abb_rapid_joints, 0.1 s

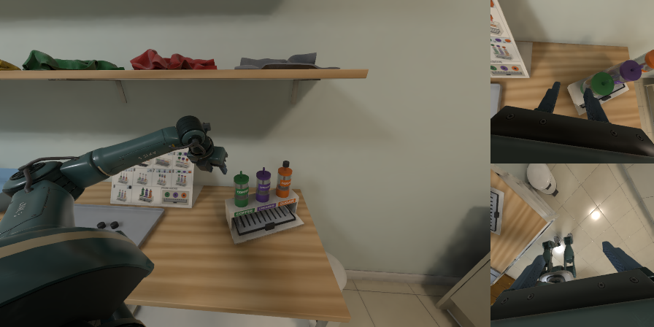R joints 155 38 -125 82 -44 108 -144, 404 -255 497, 0 0 -100, 0 -100 0, 110. L joints 72 82 -57 117 -112 82 50, 473 422 271, 55 17 -82, 30 -95 0, 46. Torso joints 416. Base. Head 34 27. Camera 105 51 554, 74 50 -45, 56 -83 0
T_ROB_R: MoveAbsJ [155.0,38.0,-124.9,81.7,-44.5,108.4,-144.4], vmax, fine, tool0;
T_ROB_R: g_MoveTo 110.0;
T_ROB_L: MoveAbsJ [72.4,82.2,-57.2,116.6,-112.1,82.2,50.4], vmax, fine, tool0;
T_ROB_L: g_MoveTo 45.7;
Set_torso [415.6];
Set_base [0.0,0.0,0.0];
Set_head [34.2,26.7];

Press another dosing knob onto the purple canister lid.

T_ROB_R: MoveAbsJ [155.0,37.9,-124.9,81.7,-44.5,108.4,-144.5], vmax, fine, tool0;
T_ROB_L: MoveAbsJ [68.4,91.3,-58.8,119.1,-111.0,77.1,52.6], vmax, fine, tool0;
